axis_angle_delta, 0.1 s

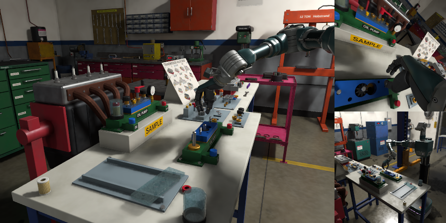R 527 -255 123, 6 -3 -100, 87 -48 6, 21, tips 15 29 124, 24 65 125, 6 65 126, -10 39 64, -22 39 58. Base. Camera 268 651 392, 41 -87 -28, -91 -42 -1

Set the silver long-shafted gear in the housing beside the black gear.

position: 2.0 -5.5 0.3; rotation: 0.95 0.32 0.02 0.1; gripper: 2.2; thumb: 0.0 0.0 0.0; index: 0.0 0.0 0.0; middle: 0.0 0.0 0.0; ring: 0.0 0.0 0.1; little: 0.0 0.0 0.2
base: 0.0 0.0 0.0
